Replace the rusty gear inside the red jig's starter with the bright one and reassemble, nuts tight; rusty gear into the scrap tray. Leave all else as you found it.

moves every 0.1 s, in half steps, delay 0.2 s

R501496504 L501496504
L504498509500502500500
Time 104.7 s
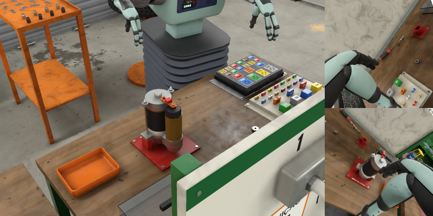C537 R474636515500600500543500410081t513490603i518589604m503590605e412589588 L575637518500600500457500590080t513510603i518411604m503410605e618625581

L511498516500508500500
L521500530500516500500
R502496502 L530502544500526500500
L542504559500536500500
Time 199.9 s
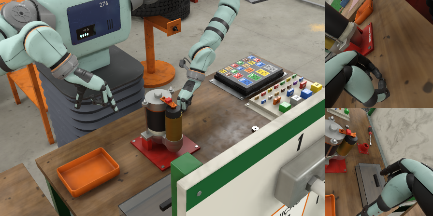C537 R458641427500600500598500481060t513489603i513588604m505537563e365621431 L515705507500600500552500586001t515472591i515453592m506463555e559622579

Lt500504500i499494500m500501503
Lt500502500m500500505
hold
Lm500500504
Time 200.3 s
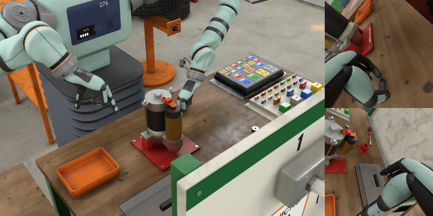C537 R458641427500600500598500481060t513489603i513588604m505537563e365621431 L515705507500600500552500586006t515475591i515449592m506463557e559622579

Li500499500
L500496502
L500492502
L498480502e501482494
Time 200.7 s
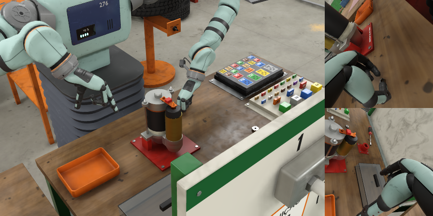C537 R458641427500600500598500481060t513489603i513588604m505537563e365621431 L515705507500600500552500586008t515475591i515446592m506463562e559622579

L498468502
L497452495500502500500
L494434489
L492420480500504500500t499505501i499495500
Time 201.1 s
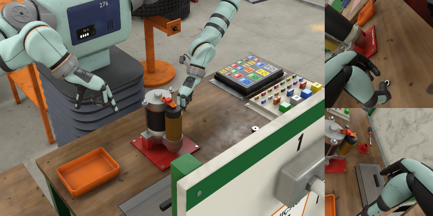C537 R458641427500600500598500481060t513489603i513588604m505537563e365621431 L515699506500600500552500585008t515475591i515446592m506463562e559616579

L490410470500508500500
L487402463500508500500t499504500
L485398459500508500500
L486398457500510500500
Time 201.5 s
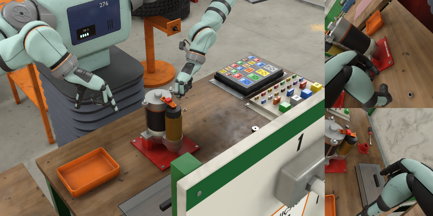C537 R458641427500600500598500481060t513489603i513588604m505537563e365621431 L513680500501600500556500583014t514480591i514441592m506463562e559604576

L486402455500510500500
L484414446500512502500
L478430433500514502500
L475452420500516500500
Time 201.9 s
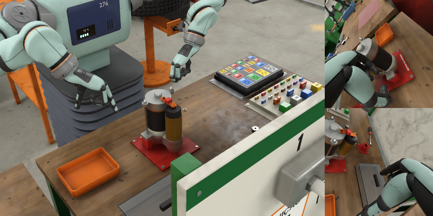C537 R458641427500600500598500481060t513489603i513588604m505537563e365621431 L510659489501600500562500578015t514480591i514441592m506463562e557595569

L473472407500518500500
L473486405500520500500e474516399
L474494412498518500500e469520405
L479498429498514500500e471520425
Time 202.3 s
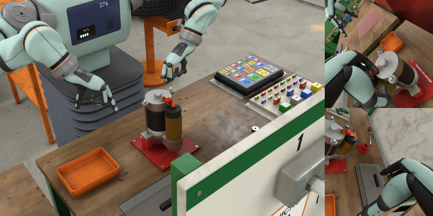C537 R458641427500600500598500480060t513489603i513588604m505537563e365621431 L504652469500600501573499569015t514480591i514441592m506463562e552596549

L487500453498508500500
L492498476498504500500
hold
L502498502
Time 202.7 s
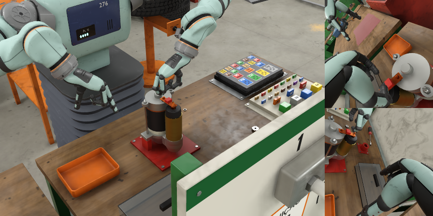C537 R458641427500600500598500481060t513489603i513588604m505537563e365621431 L501652457500600501578499563015t514480591i514441592m506463562e548599537

hold
hold
L501504504
L501508504
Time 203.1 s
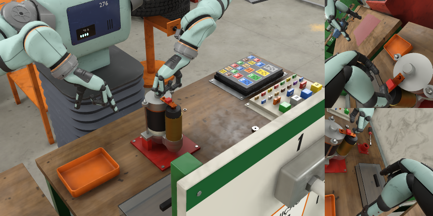C537 R458641427500600500598500481060t513489603i513588604m505537563e365621431 L501652457501600500578499563015t514480591i514441592m506463562e547599537

L499516504
L499522504
L501524504
L501520504
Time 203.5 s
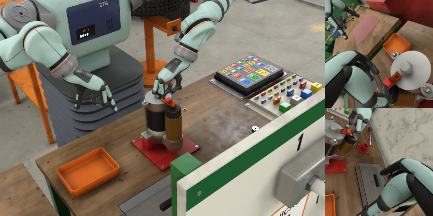C537 R458641427500600500598500481060t513489603i513588604m505537563e365621431 L501656457501600500578499563015t514480591i514441592m506463562e548601537

L500512502
L500504502
hold
L499498504
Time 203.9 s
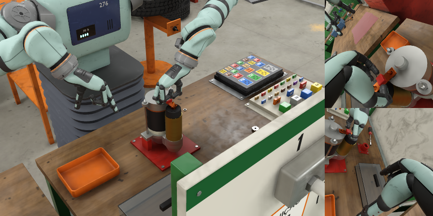C537 R458641427500600500598500481060t513489603i513588604m505537563e365621431 L501660457501600500578499563015t514480591i514441592m506463562e548603536

Lt501497500i501503500
Lt501495500i501505500
Li501505500
Li500505500
Li500505500
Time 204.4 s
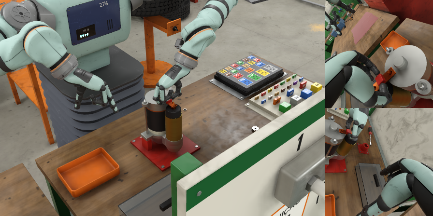C537 R458641427500600500598500481060t513489603i513588604m505537563e365621431 L501660457501600500578499563009t515476591i515445592m506463562e548603536

Lt500499500i501505500
Lt499502499i500501499
Lt500499498i501502498
Lt500497498i500504497m500500497
